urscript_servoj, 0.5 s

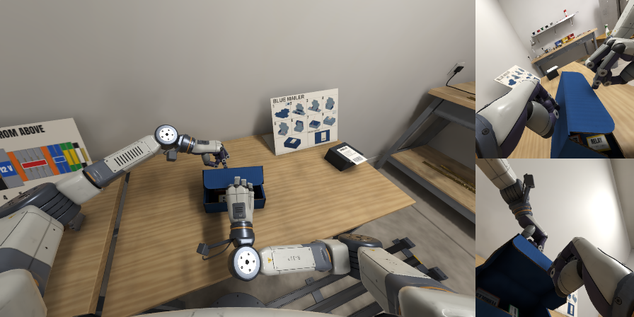R joints 33 21 -89 124 -68 -91 73, 444 8 181, 90 -2 -43, 43 11 90, 0, tips 21 44 80, 20 33 117, 6 44 74, -10 40 66, -22 39 60. L joints 60 42 -65 92 118 -52 -43, 533 51 169, -13 -44 -89, -26 88 -40, 0, tips 21 -44 80, 17 -50 125, 6 -44 74, -10 -40 66, -22 -39 60. Torso joints 681. Base. Head 0 45. Camera 131 0 615, 71 0 -71, 0 -100 0
servoj([0.5777, 0.3744, -1.5590, 2.1583, -1.1862, -1.5953, 1.2702]) # right
rq_move(255) # right
set_thumb([0.021, 0.044, 0.080]) # right
set_index([0.020, 0.033, 0.117]) # right
set_middle([0.006, 0.044, 0.074]) # right
set_ring([-0.010, 0.040, 0.066]) # right
set_little([-0.022, 0.039, 0.060]) # right
servoj([1.0548, 0.7408, -1.1356, 1.6086, 2.0558, -0.9099, -0.7522]) # left
rq_move(255) # left
set_thumb([0.021, -0.044, 0.080]) # left
set_index([0.017, -0.050, 0.125]) # left
set_middle([0.006, -0.044, 0.074]) # left
set_ring([-0.010, -0.040, 0.066]) # left
set_little([-0.022, -0.039, 0.060]) # left
set_torso([0.681])
set_base([0.000, 0.000, 0.0000])
set_head([-0.0013, 0.7856])

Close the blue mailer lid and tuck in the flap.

servoj([0.5681, 0.3752, -1.5335, 2.1023, -1.1295, -1.5651, 1.2988]) # right
set_thumb([0.021, 0.044, 0.081]) # right
set_index([0.016, 0.052, 0.125]) # right
set_middle([0.006, 0.043, 0.074]) # right
servoj([1.0434, 0.7416, -1.1479, 1.6267, 2.0448, -0.9018, -0.7441]) # left
set_index([0.018, -0.046, 0.124]) # left
set_middle([0.007, -0.044, 0.074]) # left
set_ring([-0.010, -0.040, 0.067]) # left
set_little([-0.023, -0.039, 0.061]) # left
